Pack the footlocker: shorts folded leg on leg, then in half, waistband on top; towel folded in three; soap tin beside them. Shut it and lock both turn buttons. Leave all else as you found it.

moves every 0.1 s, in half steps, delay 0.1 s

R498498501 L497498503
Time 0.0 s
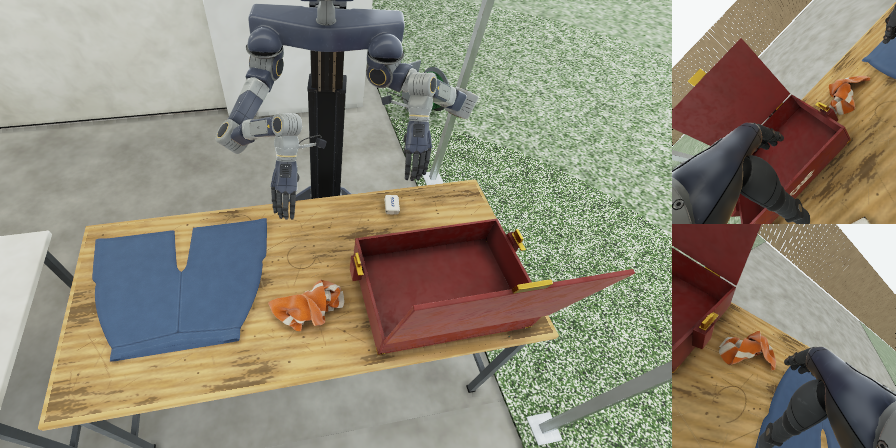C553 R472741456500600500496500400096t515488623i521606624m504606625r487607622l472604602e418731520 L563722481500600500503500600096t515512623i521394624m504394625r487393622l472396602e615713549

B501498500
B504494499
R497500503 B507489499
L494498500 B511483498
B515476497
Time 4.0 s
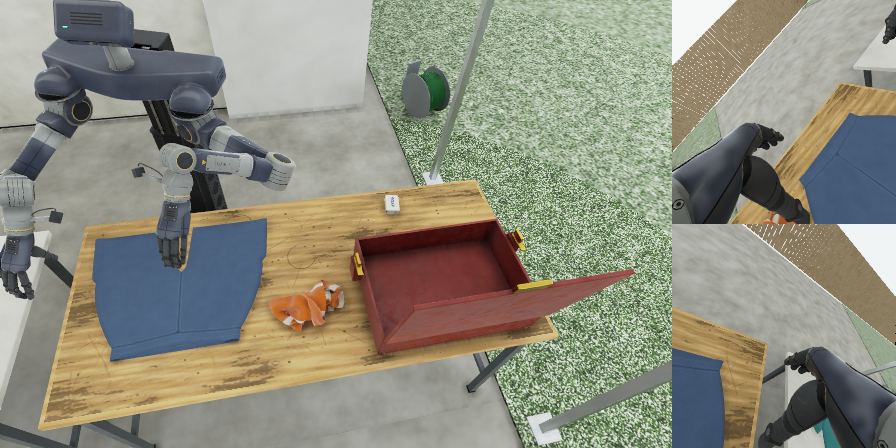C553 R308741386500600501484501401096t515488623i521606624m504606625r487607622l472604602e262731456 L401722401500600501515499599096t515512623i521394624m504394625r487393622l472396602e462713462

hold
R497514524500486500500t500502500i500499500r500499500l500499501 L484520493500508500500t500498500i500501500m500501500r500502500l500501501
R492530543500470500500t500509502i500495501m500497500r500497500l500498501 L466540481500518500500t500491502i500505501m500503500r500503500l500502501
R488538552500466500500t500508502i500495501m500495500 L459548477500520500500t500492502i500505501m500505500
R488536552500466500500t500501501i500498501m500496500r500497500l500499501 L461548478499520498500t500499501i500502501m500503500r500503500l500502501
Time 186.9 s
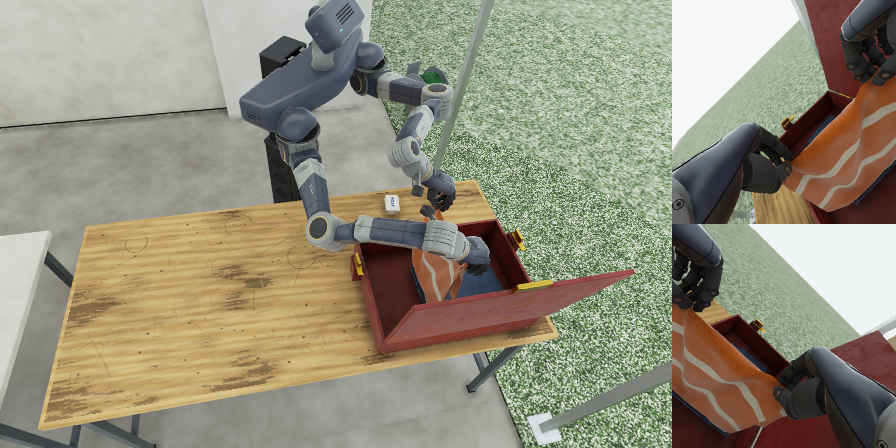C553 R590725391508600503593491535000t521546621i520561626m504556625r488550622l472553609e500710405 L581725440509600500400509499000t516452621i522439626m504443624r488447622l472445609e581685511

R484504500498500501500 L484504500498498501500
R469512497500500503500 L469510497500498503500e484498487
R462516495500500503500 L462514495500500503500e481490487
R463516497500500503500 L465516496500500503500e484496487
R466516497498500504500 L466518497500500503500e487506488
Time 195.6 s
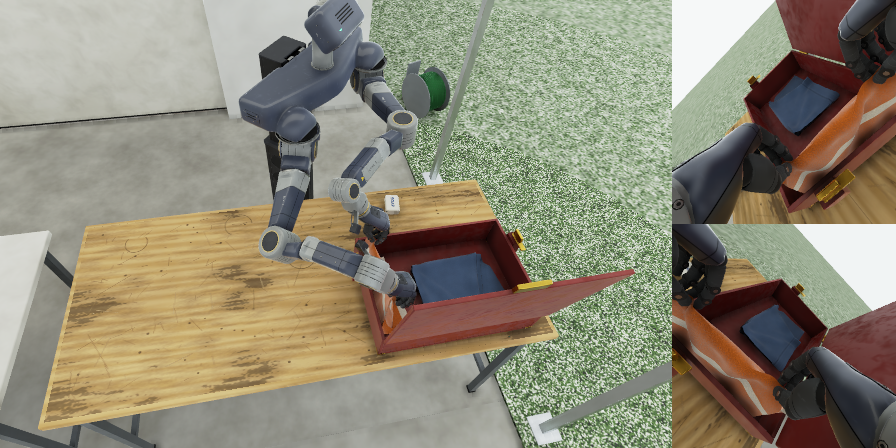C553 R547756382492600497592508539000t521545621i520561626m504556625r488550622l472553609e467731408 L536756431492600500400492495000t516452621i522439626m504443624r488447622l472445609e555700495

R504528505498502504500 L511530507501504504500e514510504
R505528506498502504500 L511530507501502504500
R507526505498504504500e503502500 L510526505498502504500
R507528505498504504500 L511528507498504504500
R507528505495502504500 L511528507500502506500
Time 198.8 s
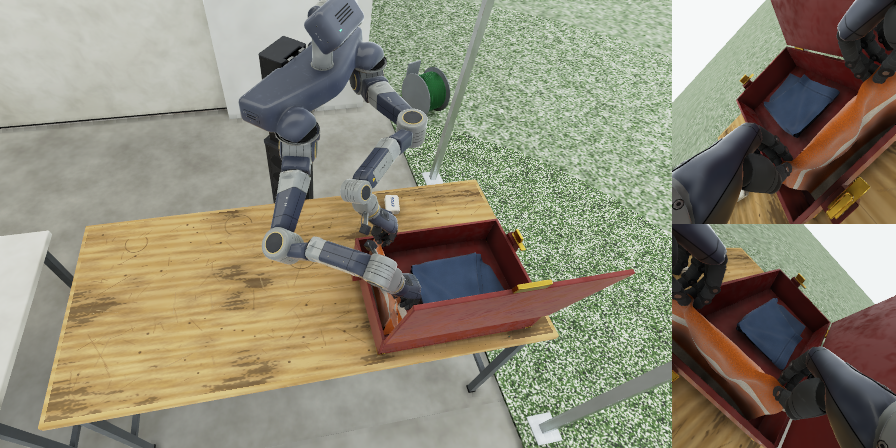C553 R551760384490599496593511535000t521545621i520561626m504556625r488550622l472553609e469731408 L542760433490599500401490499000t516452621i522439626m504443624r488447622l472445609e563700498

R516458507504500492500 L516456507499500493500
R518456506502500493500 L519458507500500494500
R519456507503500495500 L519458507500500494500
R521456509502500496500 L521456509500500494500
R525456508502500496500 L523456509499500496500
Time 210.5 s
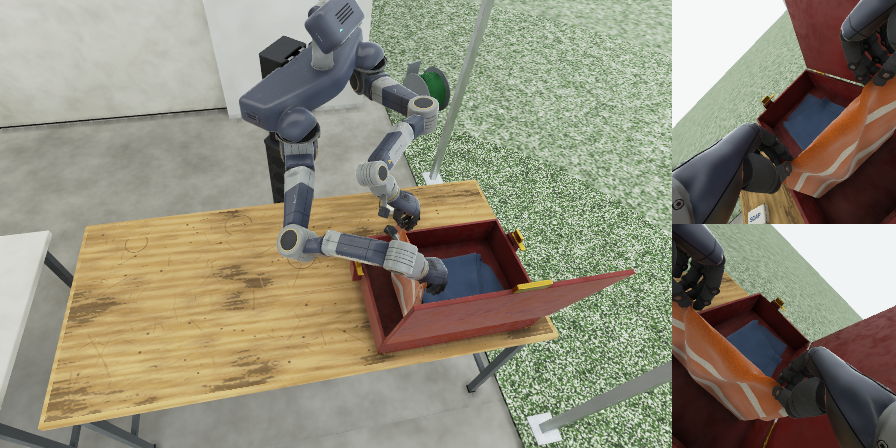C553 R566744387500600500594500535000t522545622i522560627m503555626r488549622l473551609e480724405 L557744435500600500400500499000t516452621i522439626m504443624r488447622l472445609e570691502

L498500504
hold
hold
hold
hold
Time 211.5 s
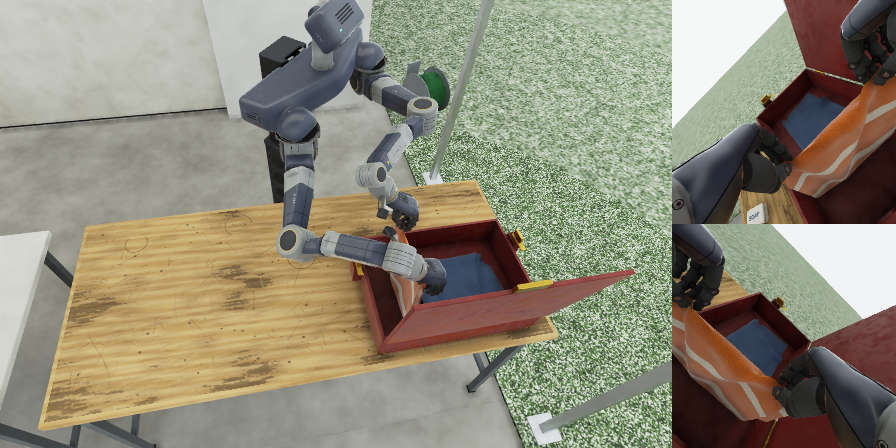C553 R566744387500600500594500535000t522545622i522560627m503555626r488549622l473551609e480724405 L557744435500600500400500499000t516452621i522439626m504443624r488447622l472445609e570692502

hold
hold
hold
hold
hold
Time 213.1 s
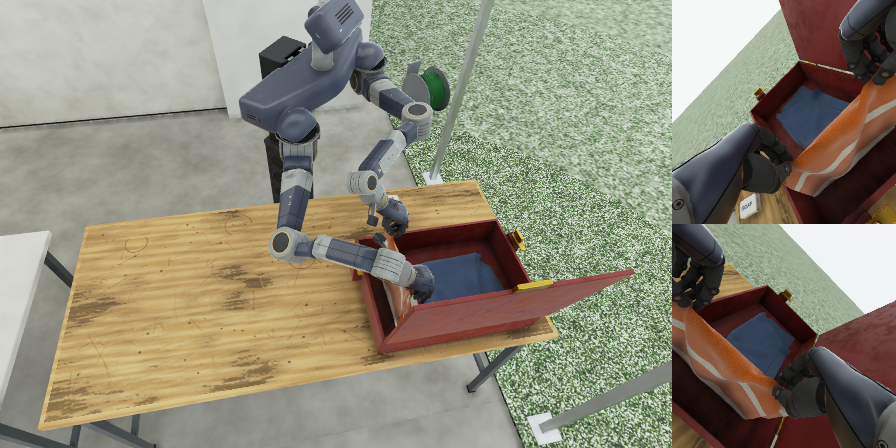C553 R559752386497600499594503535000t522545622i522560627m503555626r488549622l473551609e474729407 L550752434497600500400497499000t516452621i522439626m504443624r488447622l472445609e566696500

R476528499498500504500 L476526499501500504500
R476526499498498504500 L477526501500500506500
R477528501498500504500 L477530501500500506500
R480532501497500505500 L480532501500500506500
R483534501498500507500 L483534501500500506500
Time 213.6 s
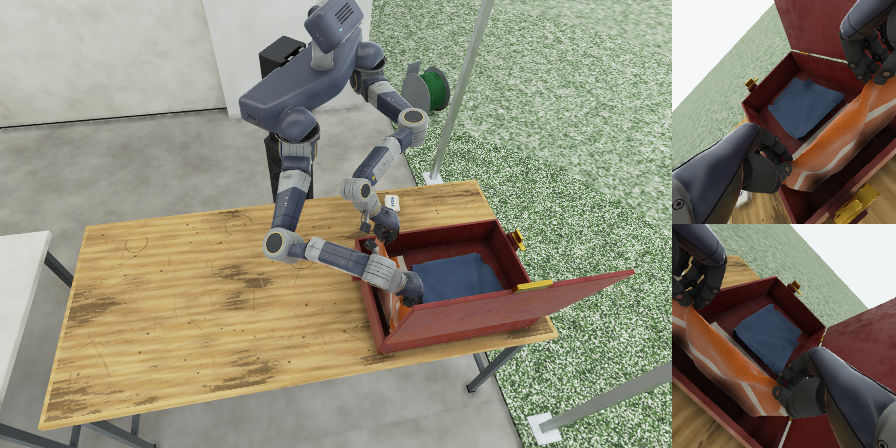C553 R552760385493600498593507535000t522545622i522560627m503555626r488549622l473551609e469732409 L543760433492600500400492499000t516452621i522439626m504443624r488447622l472445609e563700498

R484536503496500508500 L486536502499500508500
R490538503496500508500 L490538503499500508500
R494538505496500508500 L494538505499500508500
R502538506495500510500 L501538504499500511500e511516507
R508538506495500510500e513500497 L510538505499500511500
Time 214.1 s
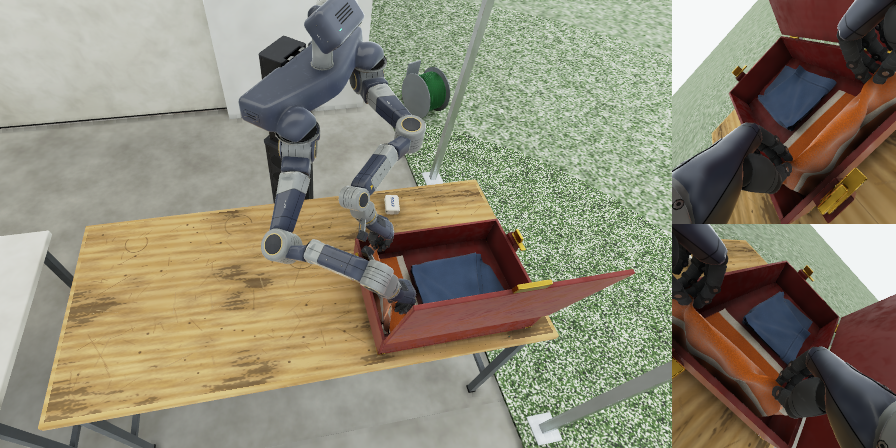C553 R549770385487599495593514535000t522545622i522560627m503555626r488549622l473551609e468736411 L540770433486599500401486499000t516452621i522439626m504443624r488447622l472445609e563707498

R514534507496500511500 L516536507499500511500
R516532507496500511500 L518534509499500511500
R521528509495500507500 L519528507499500508500
R519522507497500503500 L519522507
R518516506498500501500 L519516507
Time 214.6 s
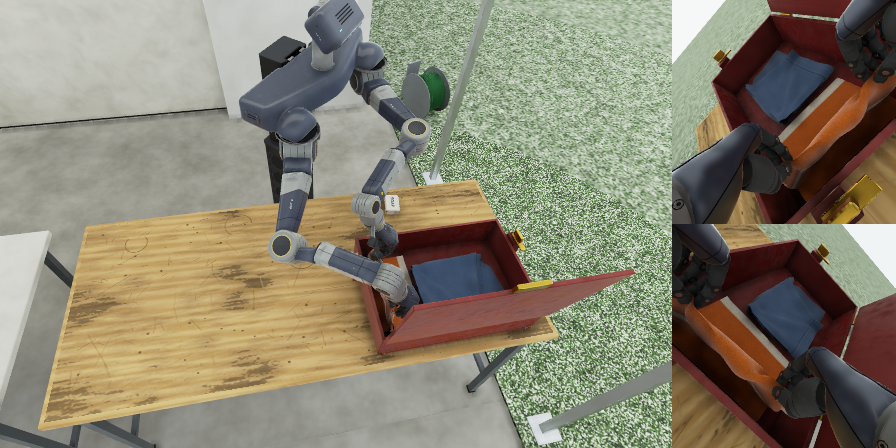C553 R552781386477597491591525534000t522545622i522560627m503555626r488549622l473551609e473737410 L543781434475597500403475499000t516452621i522439626m504443624r488447622l472445609e568712501

R516512507 L516512507500500503500
R511506507498500501500 L511506507
hold
L500498503
hold
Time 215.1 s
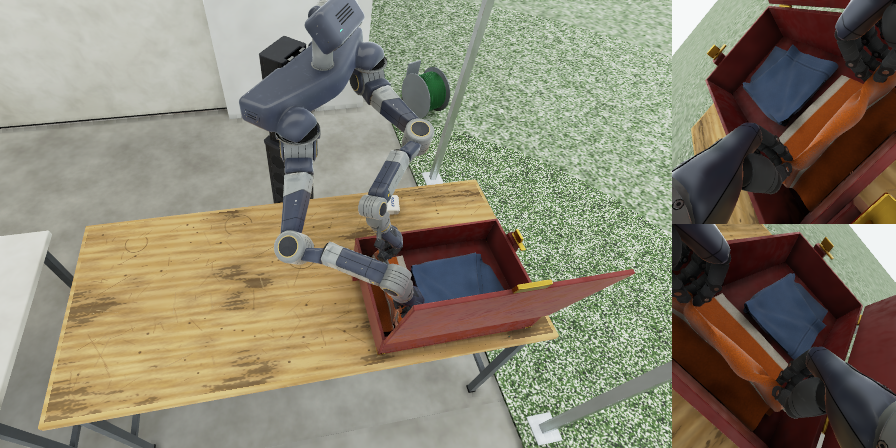C553 R556784387476597491590526534000t522545622i522560627m503555626r488549622l473551609e476737410 L547784435474596500404474499000t516452621i522439626m504443624r488447622l472445609e571714503

hold
hold
hold
R510506505 L510508505
R519516507 L519516507
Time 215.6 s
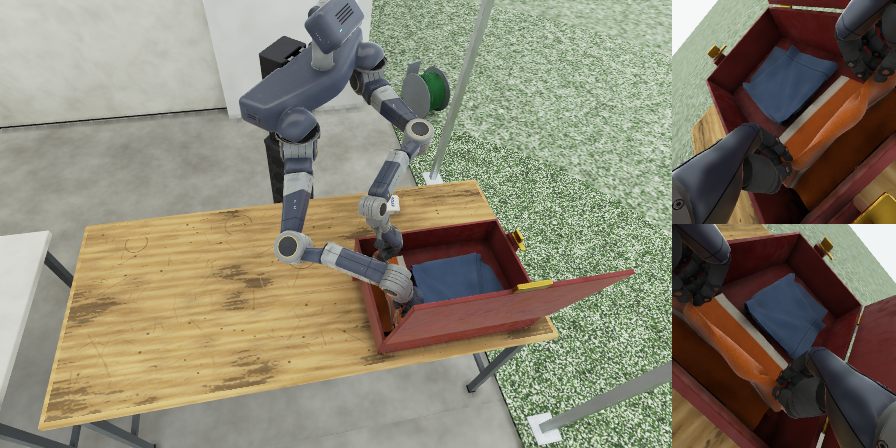C553 R556784386476597491591526534000t522545622i522560627m503555626r488549622l473551609e476737410 L547784435474597500403474499000t516452621i522439626m504443624r488447622l472445609e571713503

R523520509 L523520509
R522520510 L521520509
R521518509 L521520509
R521518509 L521520509
R521518509 L521520509
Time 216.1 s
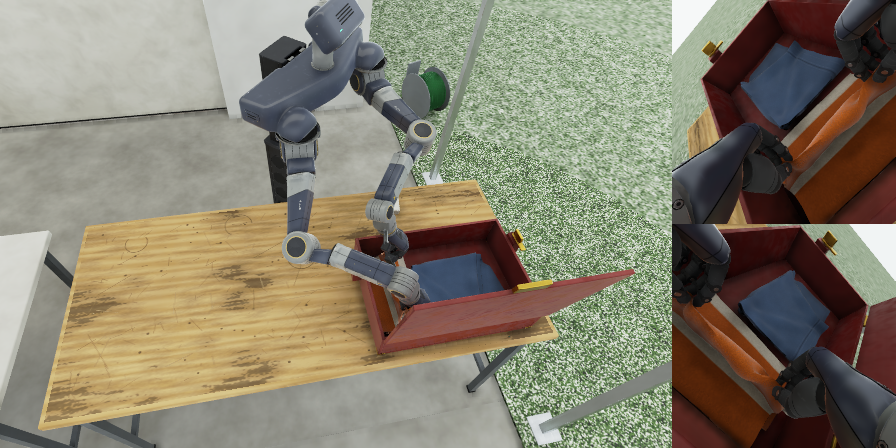C553 R562789388476597491590526534000t522545622i522560627m503555626r488549622l473551609e481738411 L553789436474596500404474499000t516452621i522439626m504443624r488447622l472445609e574716506

R521518509 L522520510
R521518509 L523518509
R521518509 L522518508e506504508
R522520508 L522520508e505502506
R523522509 L522522510
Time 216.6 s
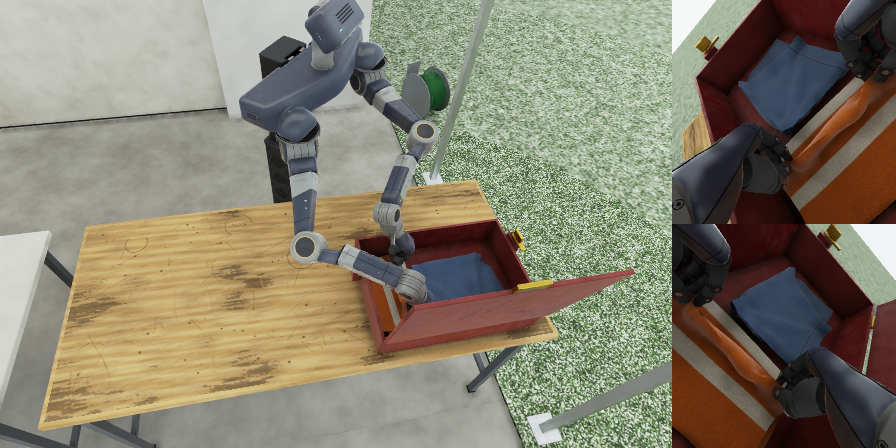C553 R568795390476597491590526534000t522545622i522560627m503555626r488549622l473551609e487739412 L560795438474597500403474499000t516452621i522439626m504443624r488447622l472445609e576719508

R525522511 L522522510
R525522511 L526524509
R526524509 L529526510
R525524508 L526526509
R515514506 L514516507
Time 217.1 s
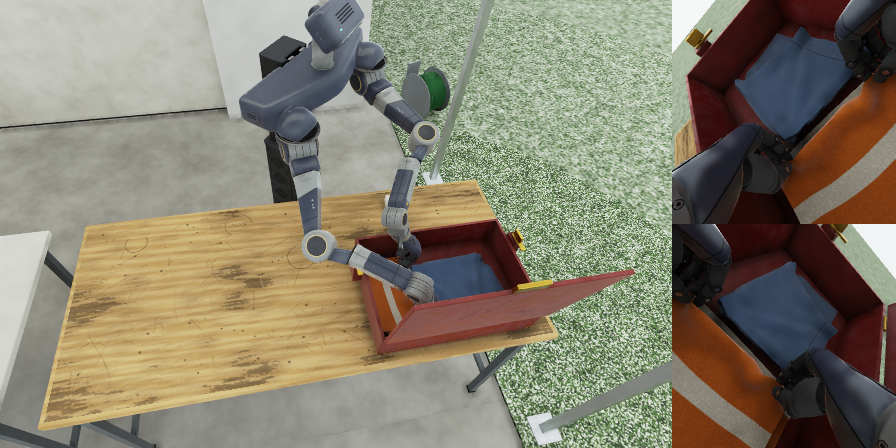C553 R575802391475597491590526534000t522545622i522560627m503555626r488549622l473551609e494740414 L566802440474596500404474499000t516452621i522439626m504443624r488447622l472445609e578722511

R504504505 L503504503499500498500
L500498503
hold
hold
hold
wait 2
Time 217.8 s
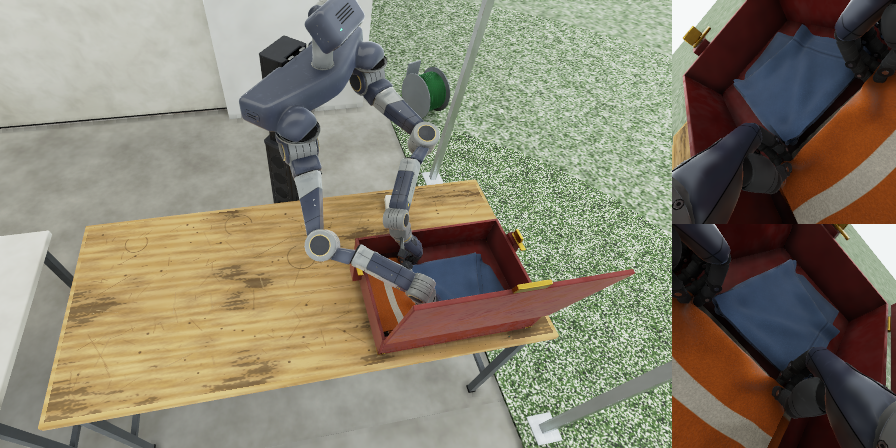C553 R577804392476597491591526534000t522545622i522560627m503555626r488549622l473551609e496740415 L568804440474597499403474499000t516452621i522439626m504443624r488447622l472445609e579723512

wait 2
Rt499532480i497471487 Lt504470482i498525489
R500498503502500499500t497518491i498481492m501494496r499504500l499504500 Lt502484492i498517494m500505499r500498500l500498500
Rt494499500i499493497m501501499r500508500l499507500 Lt500504501i499507498m500500501r500495500l500495500
Rt493490502i499498498m501504500r500508500l500506500 Lt499514503i500501499m500496502r500493500l500493500
Rt492487502i499500498m500505500r500509500l500507500 L498498501500500497500t499515503
Rt493488502m500504500l500506500 Lt499513502i500499499m501497500r500497500l500497500
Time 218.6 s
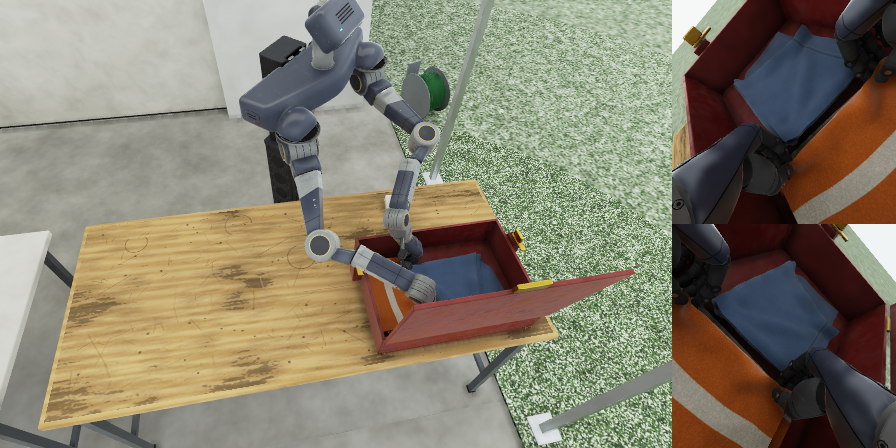C553 R577804392476597491591525534003t520541623i521560626m504557625r488555622l472557609e496740415 L568804440474597499403474499002t516458623i521440626m504442625r488442622l472440609e579723512

Rt497491501i500504500m500505500r500506500l500507500 Lt500507501i500497500m500497500r500497500l500497500
R498498501500500497500t500496500i500504500m500504500r500505500l500506500 Lt500503500i500497500m500497500r500497500l500497500
Ri500504501m500503500 L498498504i500496500m500497500r500496500l500496500
R498496504t501499500m500502500r500503500l500503500 L498496504499500498500t500502499i500496500m500497500r500496500l501496500
R498490504502500496500t501499500i500502500 L498490504499500496500t500502500
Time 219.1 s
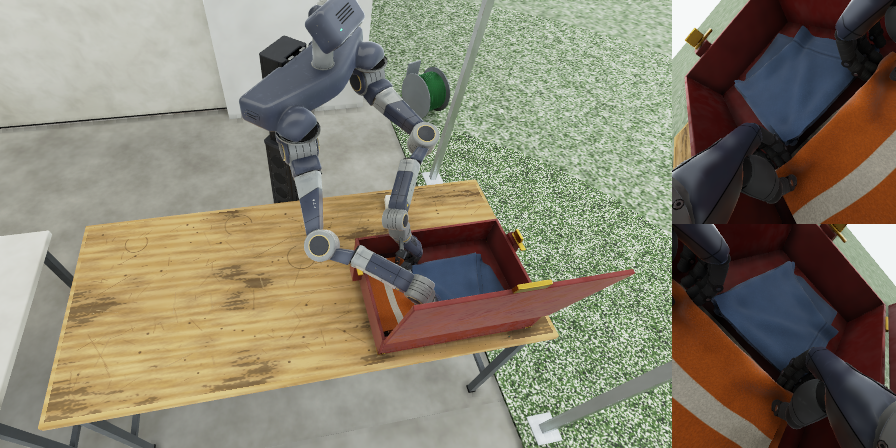C553 R577804391477597492591524534020t514529624i521564625m504564625r487564622l472566609e496741415 L568804440476597500403476499019t515470625i521437625m504436625r488436622l472434609e578723511

R497482503502500493500t501498500i500502500m500502500r500502500l501503500 L497484503501500492500t500502500i500498500m500498500r500498500l500498500
R496478501504500492500e486498493 L496480501501500492500
R496478501504500492500t500497500i500503500m500504500r500503500l500504500e486496493 L497478503501500492500t500503500i500497500m500496500r500496500l500496500
R496472501504500492500t500497500i500503500r500503500 L497472503499500490500r500497500l500497500
R497464503504500492500t500497500i500503500m500503500r500503500l500503500 L497464503499500490500t500504500i500497500m500497500r500497500l500497500e498476491
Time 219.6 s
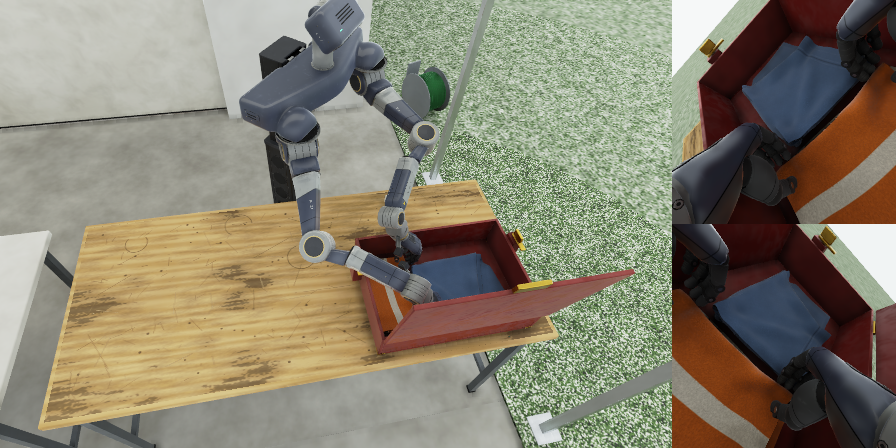C553 R577800391483598494592518534026t515526624i521567626m504567625r487567622l473570609e492741414 L568800440482598500402482499025t515473624i521433625m504433625r488432622l472430609e578721510

R497460503504500492500t500496500i500504500m500503500r500504500l500503500 L497460503501500492500t500504500i500496500m500497500r500497500l500497500
R497456503502500490500m500503500l500503500 L495460504501500492500m500497500r500497500l500497500
R497454503502500490500t500495500i500504500m500505500r500505500l500504500 L497456503499500490500t500505500i500495500m500495500r500495500l500495500
R497452500504500492500t500497500m500503500r500503500 L498452504499500490500i500497500r500497500
R497448500504500492500t500495500i500505500m500505500r500505500l500505500 L498450504501500492500t501505500i500495500m500495500r500495500l500495500
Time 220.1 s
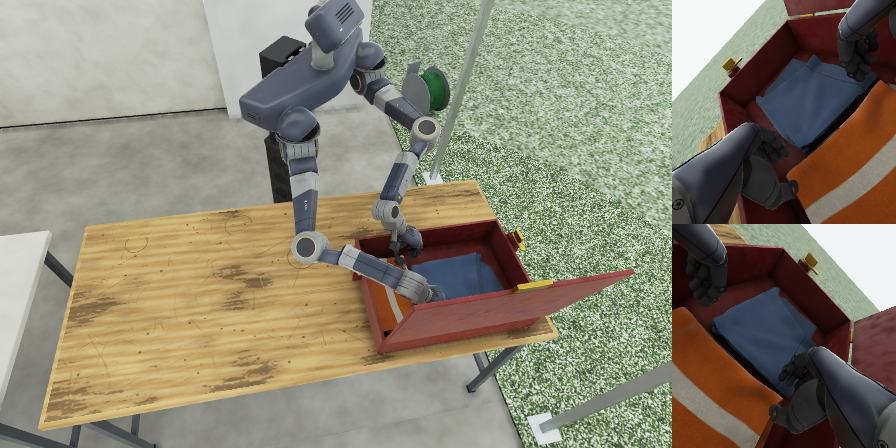C553 R576790391492600497593509535036t515521624i521573626m504573625r487573622l472575609e487740413 L567789440491600499400491499036t514479624i521427625m504427625r488427622l472425609e578715508

R497448500504500492500i500503500m500503500r500503500l500503500 L497450505501500492500i500497500m500497500r500497500l500497500e498468491
R498450501504500492500t500494500i500505500m500505500r500505500l500505500e494486490 L497448505501500492500t500505500i500495500m500495500r500495500l500495500
R498454501502500493500 L497452505501500492500t500504500
R498470501502500496500i500503500 L498470504
hold
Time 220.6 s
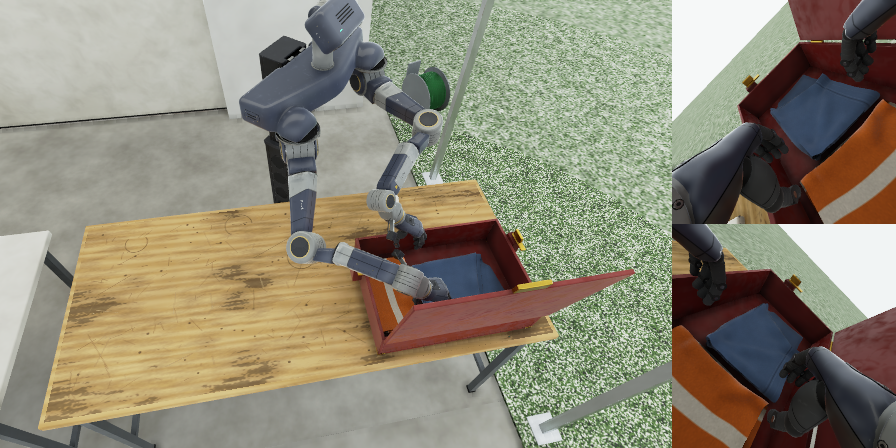C553 R576776391500600499594501535050t514514624i521579626m504579625r487580622l472582609e485738411 L567776441499600500400499499050t515485624i521421625m504420626r488420622l472418609e578706507

R500498503
hold
hold
hold
R495490504500496500500t501499500i500501500m500502500r500502500l500502500 L530476511499504498500
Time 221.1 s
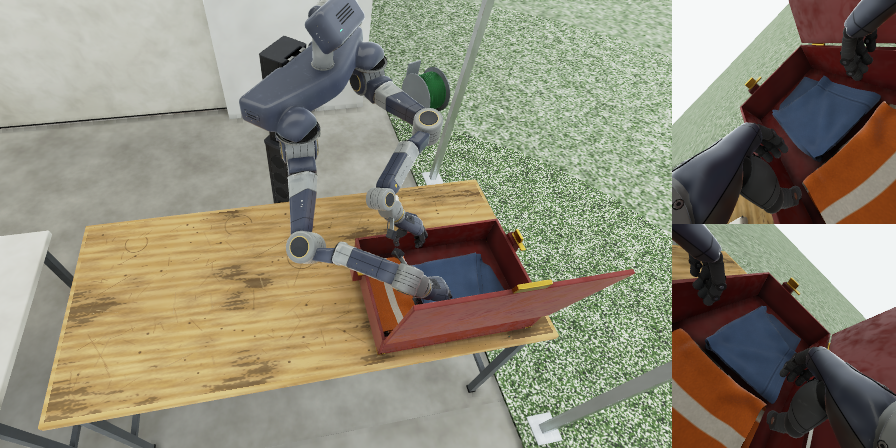C553 R576775391500600500594500535052t514513624i521580626m504580625r487581622l472582609e485737411 L567775441500600500400500499052t515486624i521420625m504420626r488420622l472417609e578706507

R494484505500494500500t501497500i500503500m500503500r500503500l500503500 L565454518499508498500
R494482508500494500500 L580446524500508500500
R493482511500494500500t500497500i500503500m500503500r500503500l500502500 L579450525500510500500
R492482512500492500500r500502500 L576454525500510500500
R490484513499492498500t500498500i500502500m500502500r500502500l501501500 L575458523500508500500e536470548
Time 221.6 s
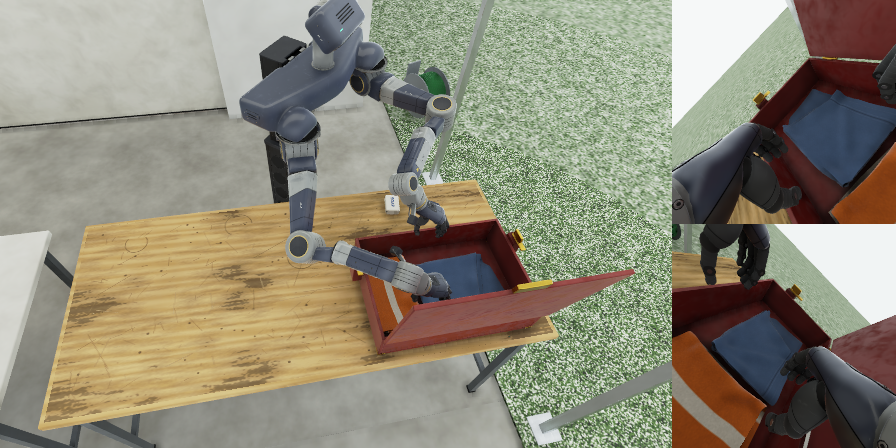C553 R575772392500600501592500540059t515510624i521583626m504584625r487584622l472586609e484736410 L585764445500600500400500506052t515486624i521420625m504420626r488420622l472417609e588700517

R489486515499494498500l500502500 L575462523500508500500e530472545
R489488517500494500500t500497500i500503500m500503500r500503500l501501500 L575468523500510500500e529482546
R490488522500490503500t500497500 L575474523500512500500e526484546
R489488527498486501500t500496500i500504500m500504500r500504500l500501500 L576478525499512498500
R488488536500484500500t500497500l500502500 L574480526499512498500
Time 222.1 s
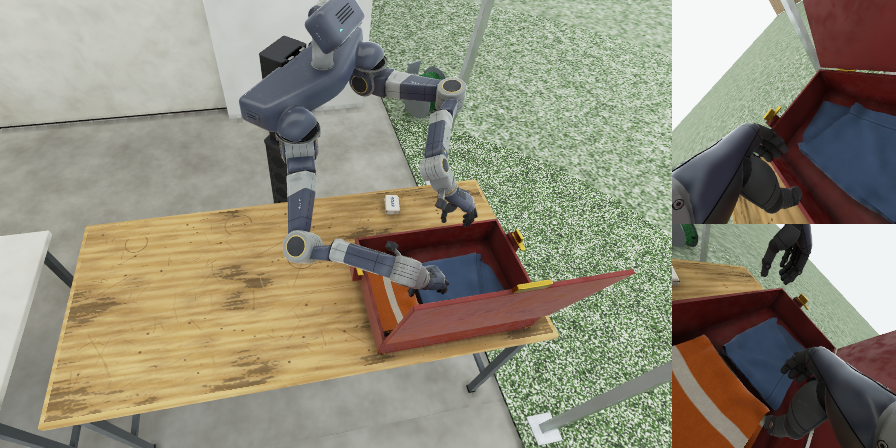C553 R572769396500600500589500546065t515507624i521587626m504587625r487587622l473588609e483736410 L604755450500600500401500515052t515486624i521420625m504420626r488420622l472417609e597693530

R485490541500486500500t500496500i500504500m500504500r500504500l500503499 L573480528500512500500
R485490547500486500500l500504499 L573480525500512500500
R483490551500486500500t500496500i500504500m500504500r500504500l500505498 L573482525499512498500
R482492557501486502500t500497500l499506498e490506503 L573486525499512498500e510498536
R482494562501486502500t500496500i500504500m500504500r500504500l499505498e491506502 L573488525500512500500e509498532
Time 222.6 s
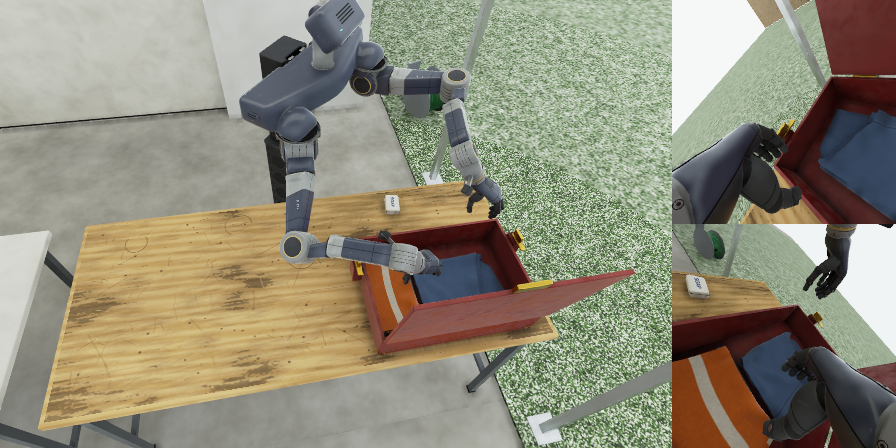C553 R569766408500600499581500559076t515501624i521593626m504593625r487593622l473593608e480738411 L627750457500600500404500527052t515486624i521420625m504420626r488420622l472417609e603693543

R484496565500484500500t500497500 L573490525500512500500e508506528
R486496567500484500500t500496500i500504500m500504500r500504500l500504498 L572494526500512500500e507508523
R487498571501480502500t500497500m500503500r500503500 L574496526499512498500
R488500578501476502500t500496500i500504500m500504500r500504500l500505498 L579498525499512498500
R490502587501474502500t500496500i500503500m500504500r500504500 L580500524500512500500
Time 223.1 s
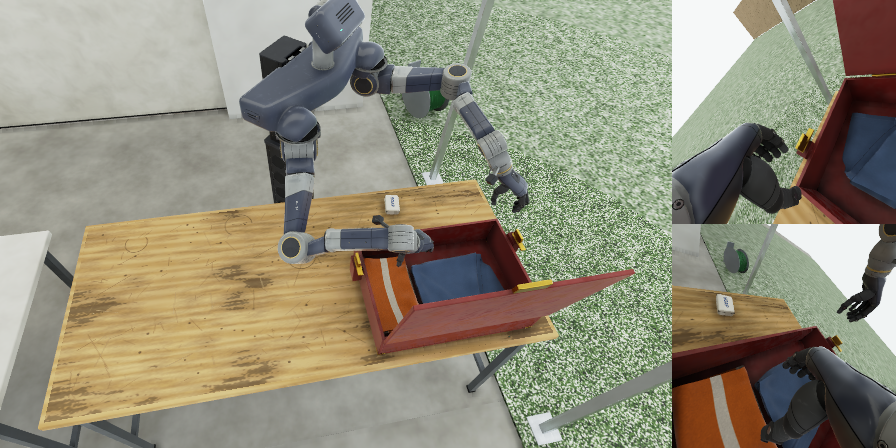C553 R565765426499600500570501572087t515496624i521598626m504598626r487598622l473597606e478741413 L647748463500600500408500539052t515486624i521420625m504420626r488420622l472417609e605693550

R491504594501474502500t500496500i500504500m500504500r500504500l499505498 L580500527500512500500
R493504600502474499500t500497499i500503499m500504499r500504500l500503498e522508508 L577498526499512498500
R494506602502474499500t500496499i500504499m500505500r500504500l500503498 L572498523499510498500
R494506599501474502500r500504500 L560498518499510498500
R495508593501474502500l499504498 L548498514499512498500
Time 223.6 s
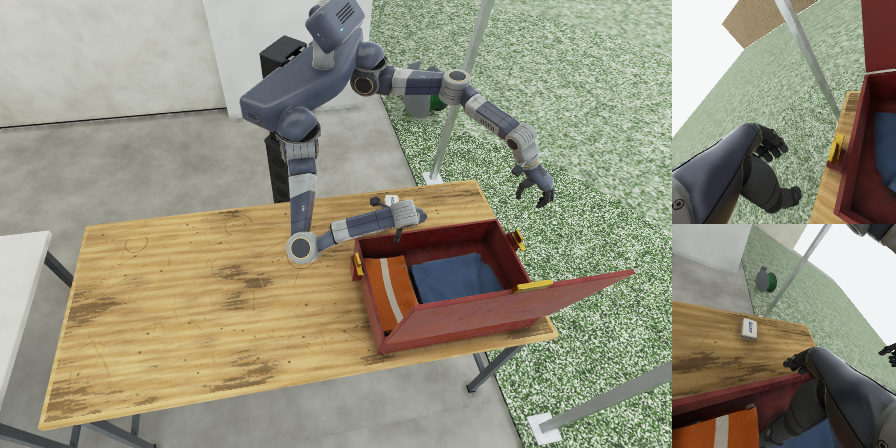C553 R564767453499600500550500587096t515489623i521602625m504605625r487605622l473600604e483744415 L669749468500600500412500548052t515486624i521420625m504419626r488420622l472417609e605698550

R495510588501478502500l499504498 L536500512
R497512583501480502500 L529498510500504500500
R499516582501482502500e542502512 L524496506502504499500
R499520582501482502500 L521498506
R500522581501482502500 L518498506499502498500
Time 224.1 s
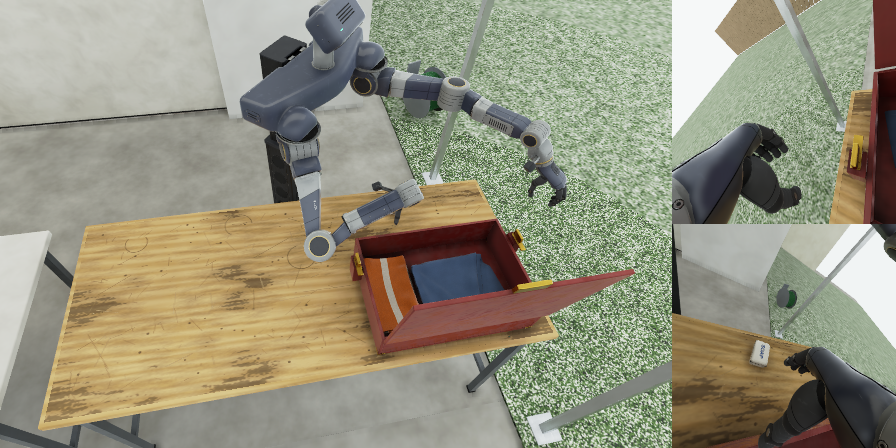C553 R563771476497600500531501595096t515488623i521604625m504606626r487607622l472604602e494746419 L679749470500600500416500554052t515486624i521420625m504419626r488420622l472417609e603700544

R500526578501482502500 L515498506
R501530575501482502500 L512498505500502500500
R500532571501482502500 L510498505502504499500
R500536565500482500500 L501498504
R499538561500484500500e535504526 L497498505499502498500
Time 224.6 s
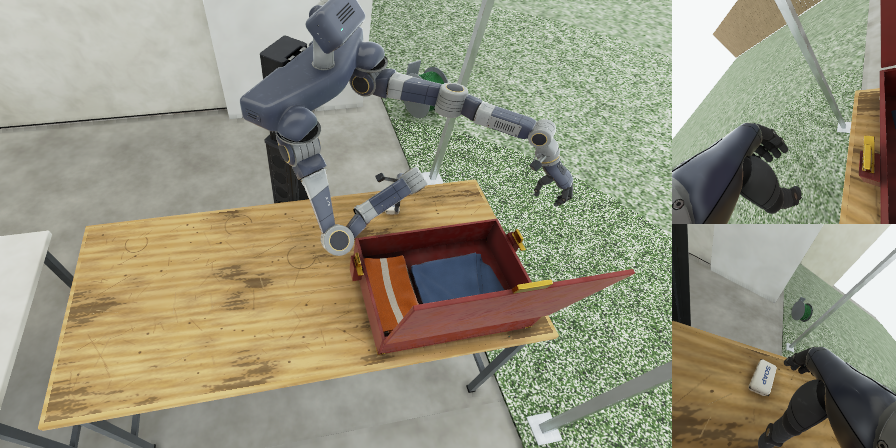C553 R564779496495600500514501599096t515488623i521604625m504606626r487607622l472604602e506748425 L683749471500600500417500556052t515486624i521420625m504419626r488420622l472417609e600700534

R498546559500488500500e525508526
R498554554502490499500e516516528
R496564548502492499500e509522532
R495566541500494500500e505522530
R497542524e503512519
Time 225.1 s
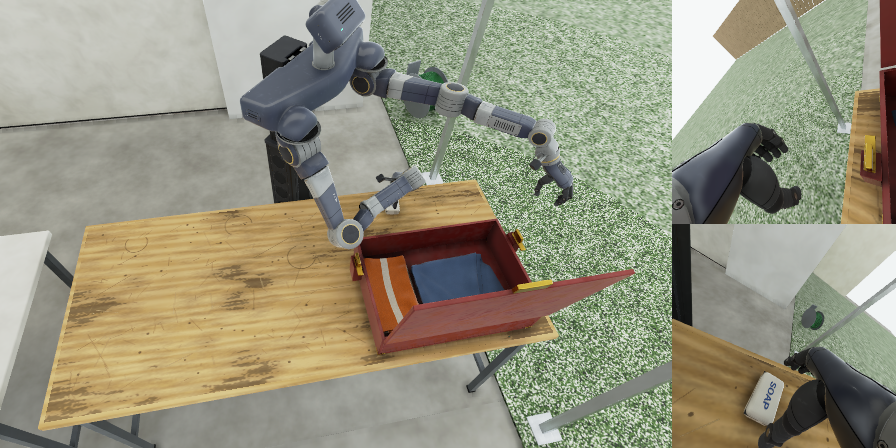C553 R564794511494600500503500600096t515488623i521604625m504606626r487607622l472604602e513752433 L684749472500600499417501556052t515486624i521420625m504419626r488420622l472417609e600700535

hold
R497500500502500499500
R497498500
hold
hold
hold
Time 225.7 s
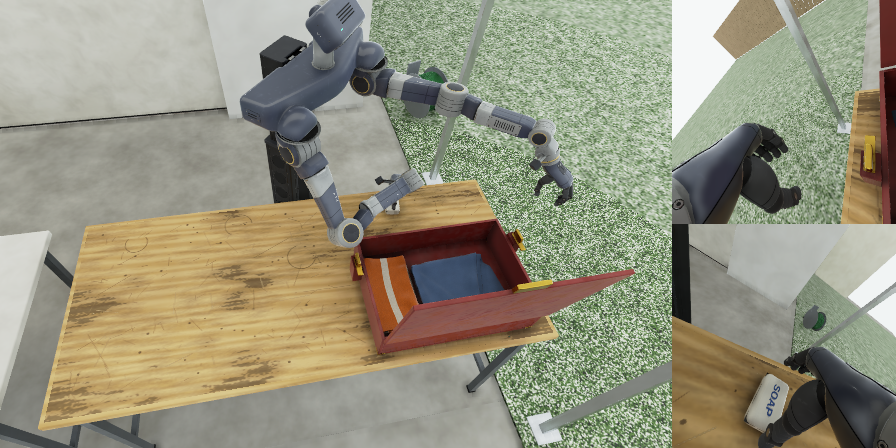C553 R564797513495600500502500600096t515488623i521604625m504606626r487607622l472604602e513753436 L684749472500600499417501556052t515486624i521420625m504419626r488420622l472417609e600700535

R499498498
R497500497
L494498502
hold
hold
R498510501
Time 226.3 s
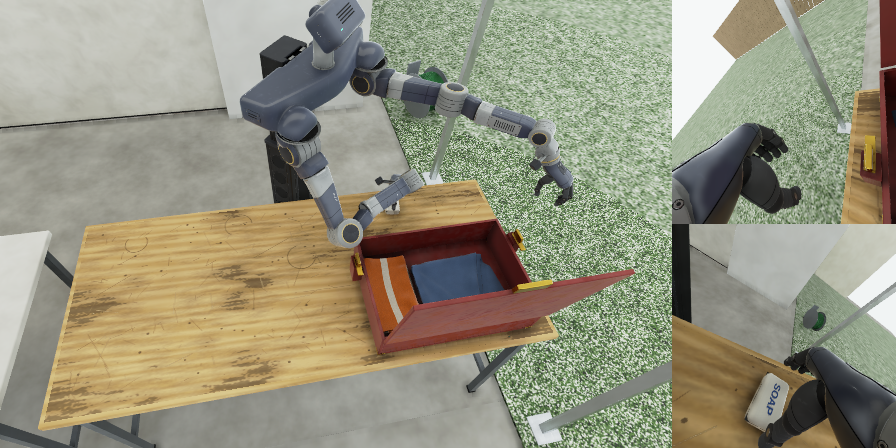C553 R564798513495600500502500600096t515488623i521604625m504606626r487607622l472604602e513753436 L684749471500600499417501556052t515486624i521420625m504419626r488420622l472417609e600700535

R497522500
R497526500
R499526498
R497528500
R497528500
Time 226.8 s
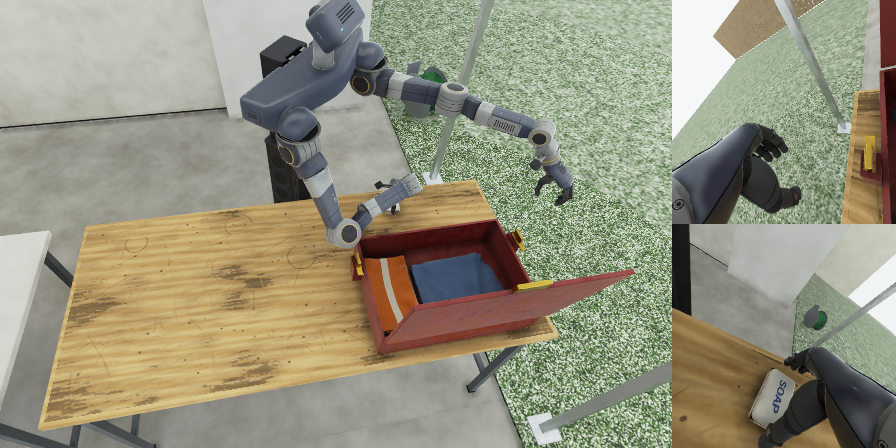C553 R564804513495600500502500600096t515488623i521604625m504606626r487607622l472604602e511755437 L684749472500600499417501556052t515486624i521420625m504419626r488420622l472417609e600700535

R497526500
R497524500
R497514500
hold
hold
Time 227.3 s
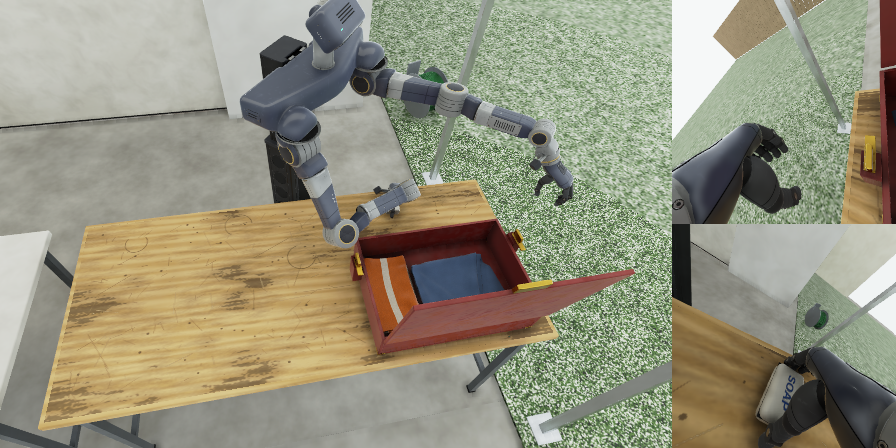C553 R564809513495600500502500600096t515488623i521604625m504606626r487607622l472604602e510757438 L684749472500600499417501556052t515486624i521420625m504419626r488420622l472417609e600700535

Rt500503501i500496501m500496500r501496500l500497502
Rt500504501i500495501m500495500r501495500
Rt500504501i500501500l500496502
Rt500499500m500496500r500496500l500497502
Rt500507502i500502499m501500500r500496500
Rt500510502i500499500m501500500
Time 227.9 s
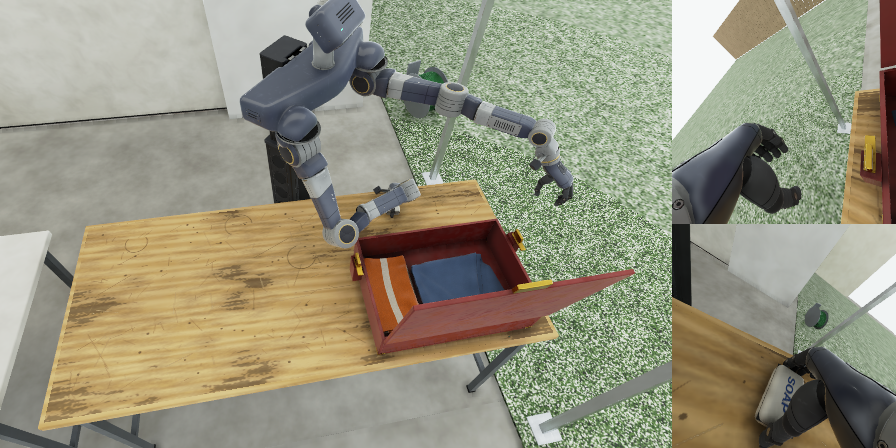C553 R564809513495600500502500600096t515490624i521602626m504600625r488601622l472600605e510757438 L684749472500600499417501556052t515486624i521420625m504419626r488420622l472417609e600700535

R498500501i500498500m500499500r500498500l500499501
Rm500499500
Ri500498501
Rt501507502i500497501
Rt501509502i500496501m500498500r500499500l500499500
Ri500495501
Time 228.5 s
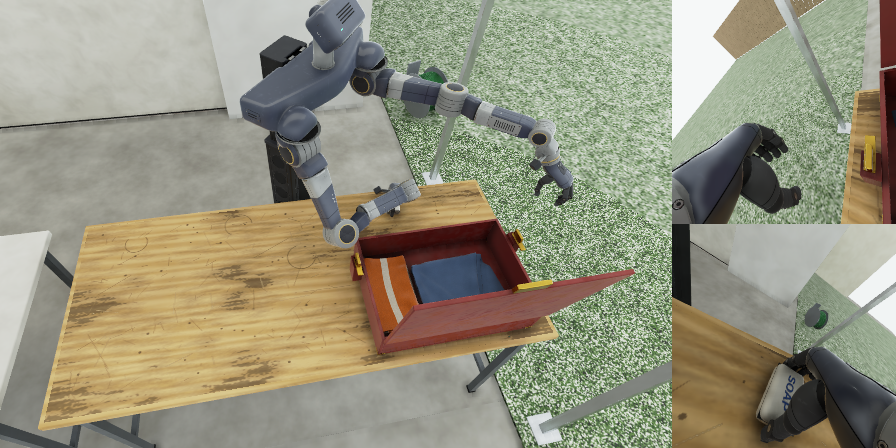C553 R564809513495600500502500600090t514495625i521601626m504600625r488598622l472598606e510757438 L684749471500600499417501556052t515486624i521420625m504419626r488420622l472417609e600700535

Rt501505501i499497501m500499500
Ri499497501
Rm500501500
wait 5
R499490498
R499480498
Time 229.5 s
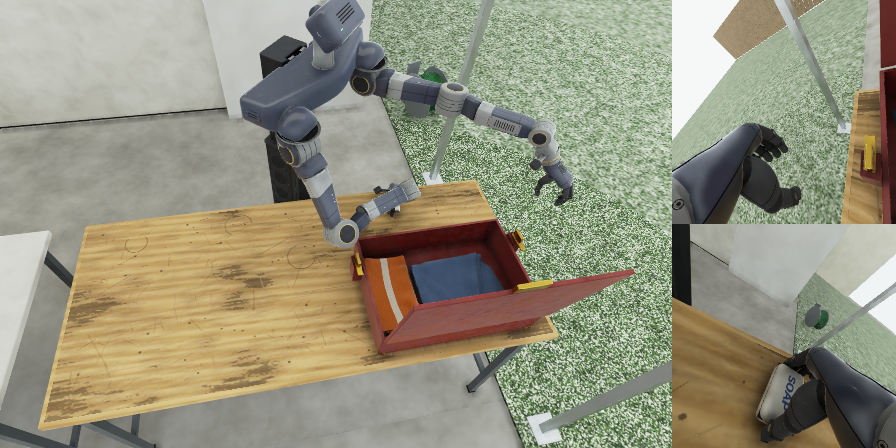C553 R564809513495600500502500600089t515496625i521601626m504599625r488597622l472597606e510757438 L684749472500600499417501556052t515486624i521420625m504419626r488420622l472417609e600700535

R499474498t500505500i500495501
R499474498t499505501m500499500r500499500e509488489
R499474496t499505501i501496501
R497474497t500507501i500496501m500498500r500498500l500500501
R499484498t501508500i500498500m500498500
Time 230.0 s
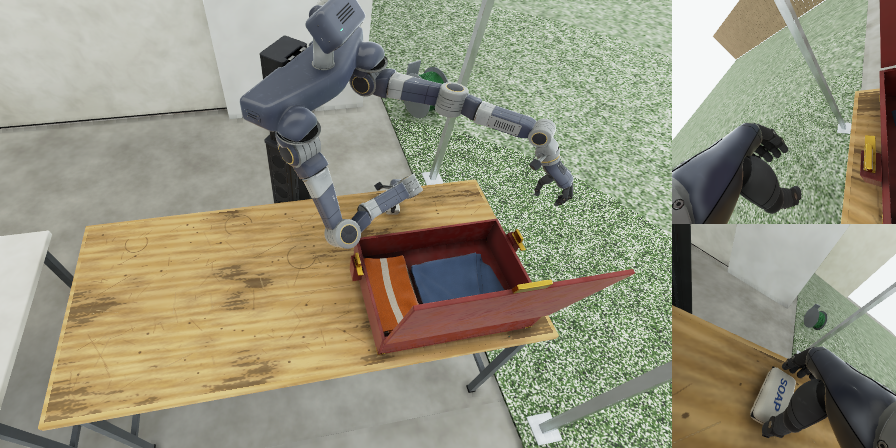C553 R564803512495600500502500600082t514501626i521596627m504599625r488597622l472597606e511755436 L684749472500600499417501556052t515486624i521420625m504419626r488420622l472417609e600700535

Rt501507500i500499500m500498500
Rt500491498i500505498m500497500r499497500l501495502
Rt500493498i500497498m500495500r499496500l501499501
Ri500495498m500495500r500496500l500498501
Rt500501499i500498499m500495500r500497500l500498501
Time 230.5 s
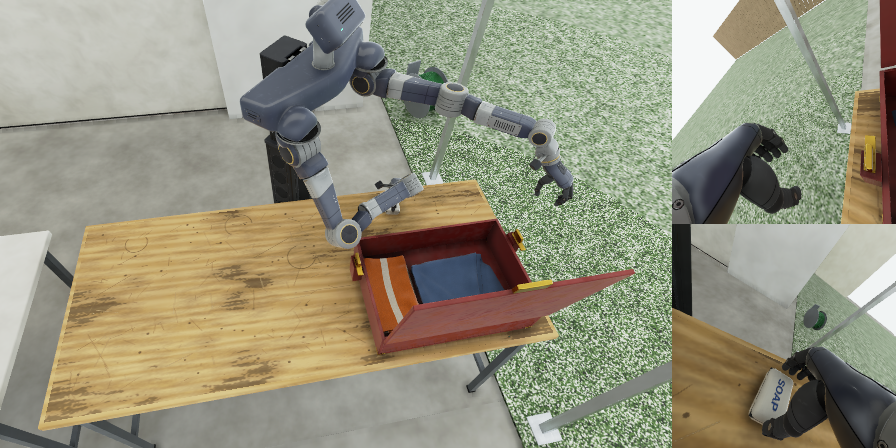C553 R564801512495600500502500600077t515501625i521593626m504593625r487592622l472595607e511755436 L684749472500600499417501556052t515486624i521420625m504419626r488420622l472417609e600700535

Rt500502500i501500500m500499500
R497498500500506500500i500499500m500499500
R497494500500518500500
R498492501500528500500i500499500r500501500
R500492500500532500500
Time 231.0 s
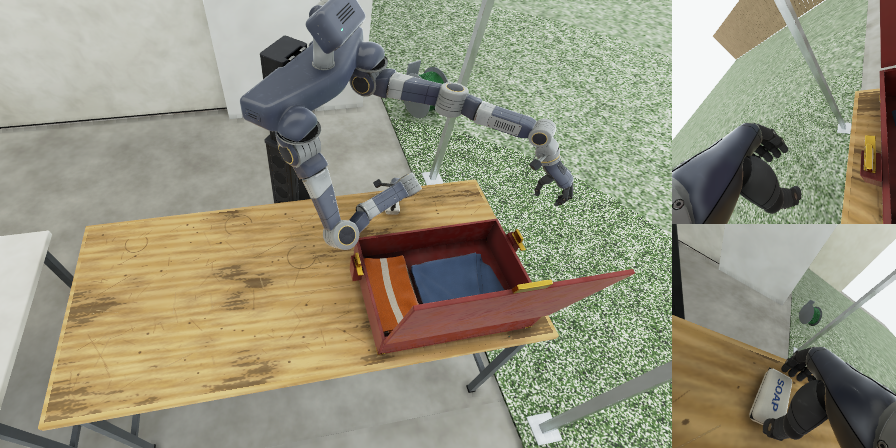C553 R564801512495600501511500599072t515503625i521590625m504590625r487590622l472592608e510755436 L684749472500600499417501556052t515486624i521420625m504419626r488420622l472417609e600700535

R500492500500534500500i500501500
R498492501501534502500m500501500
R498494501501532502500t500499500l500501500
R498496501500532500500e477510501
R498496501500532500500i500501500r500501500
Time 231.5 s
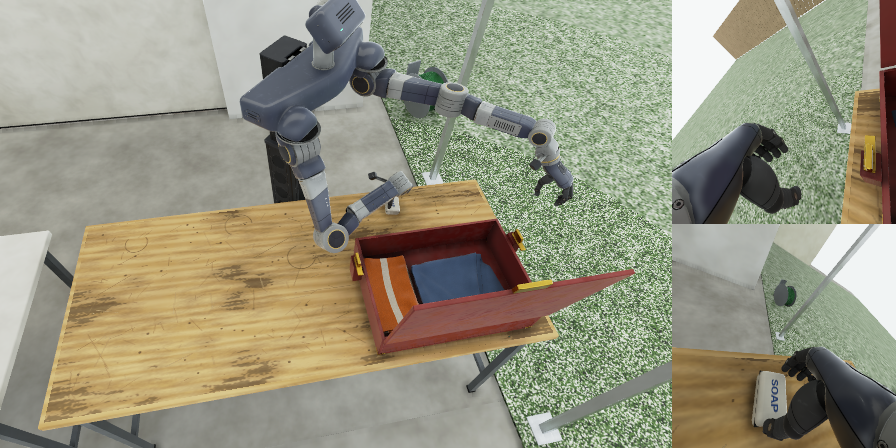C553 R565799512494600503542500591073t515503625i521591625m504591625r487591622l472592608e502760436 L684749472500600499417501556052t515486624i521420625m504419626r488420622l472417609e600700535

R498496501500532500500
R498496501500532500500m500501500l500502499
R498498501500532500500
R498498501500534500500t500499500r500501500
R498498501500534500500
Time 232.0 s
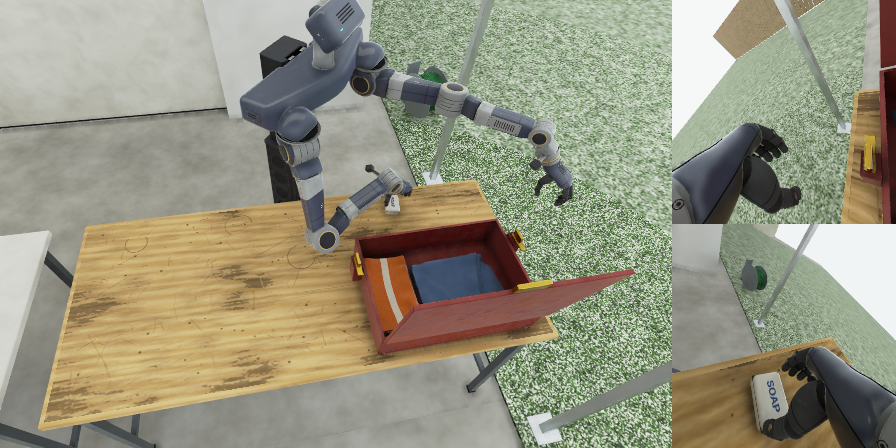C553 R565799512495600505568500574074t515502625i521591625m504592625r487592622l473591609e495764439 L684749472500600499417501556052t515486624i521420625m504419626r488420622l472417609e600700535

R498500501500534500500i500501500
R500502503500536500500
R498500504500536500500m500501500
R497500503500536500500e480516532
R498500501500534500500t500499500r500501500l499504499
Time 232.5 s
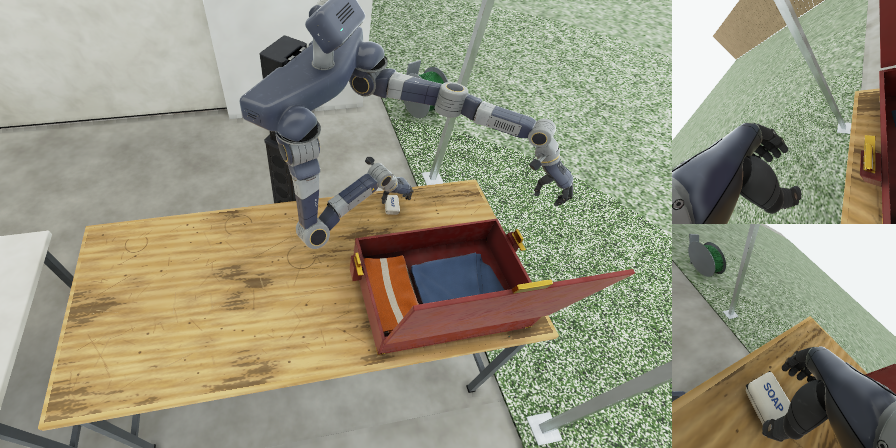C553 R565799513497600507588500547076t515502625i521592625m504592625r487593622l473591609e487770448 L684749472500600499417501556052t515486624i521420625m504419626r488420622l472417609e600700535

R498502504500534500500
R498504504500536500500i500501500
R497504503500536500500
R496502501500534500500m500501500
R497502500500534500500
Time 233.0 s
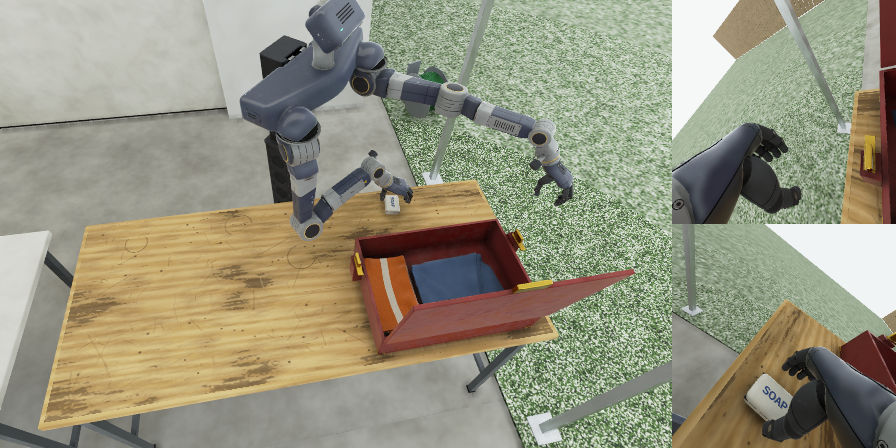C553 R565799513499600508599500515077t515501625i521593625m504593625r487593622l472595607e481774459 L684749472500600499417501556052t515486624i521420625m504419626r488420622l472417609e600700535

R498506501500530500500
R498510501500516500500
R497514500e493500504
R499520498e493498495
R497524500e497498490
